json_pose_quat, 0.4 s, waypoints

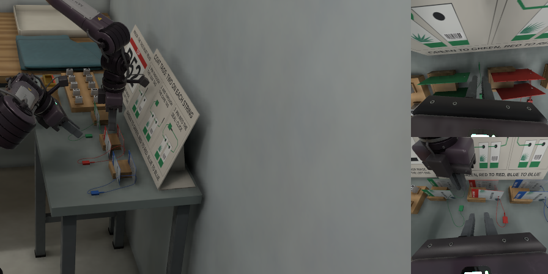R 464 -41 66, 70 10 -71, 14 -99 0, 21. L 581 33 36, 0 0 -100, -15 -99 0, 10. Base. Camera 200 -1716 1050, 32 81 -50, 95 -30 12
{"right": {"position": [0.464, -0.041, 0.066], "rotation": [0.028, -0.922, -0.066, -0.381], "gripper": 0.021}, "left": {"position": [0.581, 0.033, 0.036], "rotation": [0.000, -0.997, 0.074, -0.001], "gripper": 0.010}, "base": [0.000, 0.000, 0.000]}

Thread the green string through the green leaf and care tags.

{"left": {"position": [0.591, 0.032, 0.026], "rotation": [0.001, -1.000, 0.015, 0.000]}}
